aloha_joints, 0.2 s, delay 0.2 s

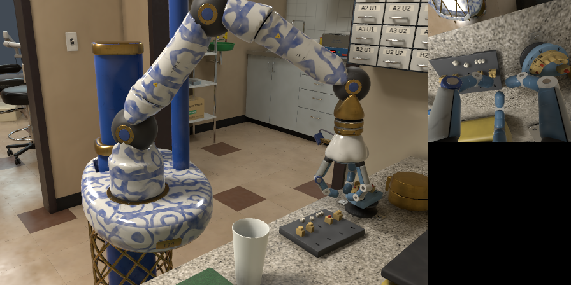R joints -53 30 3 92 -5 56 -8, 360 409 67, 7 2 -100, 41 91 5, 24, tips 0 -20 133, 17 10 133, -17 10 133. Torso joints 519. Base. Camera 995 -148 463, -88 34 -32, 35 94 1
[-0.923, 0.516, 0.048, 1.599, -0.079, 0.972, -0.142, 0.17, 0.000, -0.020, 0.133, 0.017, 0.010, 0.133, -0.017, 0.010, 0.133, 0.519, 0.000, 0.000, 0.000]

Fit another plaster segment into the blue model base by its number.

[-0.883, 0.525, 0.073, 1.664, -0.105, 0.900, -0.285, 0.17, 0.000, -0.020, 0.133, 0.016, 0.010, 0.133, -0.016, 0.010, 0.133, 0.519, 0.000, 0.000, 0.000]
